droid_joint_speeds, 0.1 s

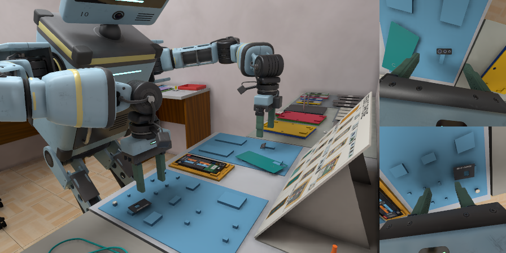R joints 125 45 -99 116 87 -82 -102, 462 -189 794, 0 1 -100, -13 -99 -1, 53. L joints 132 36 -106 83 -82 80 -135, 599 230 823, 0 0 -100, 0 100 0, 100. Torso joints 309. Base. Camera 854 -558 1098, -56 77 -31, 82 58 -5

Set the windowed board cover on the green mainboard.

[-0.04, 0.33, -0.01, -0.10, -0.07, -0.04, -0.27, 0.52, -0.01, 0.01, 0.00, 0.01, 0.00, -0.01, 0.00, 0.10, 0.004, 0.000, 0.000, 0.00]
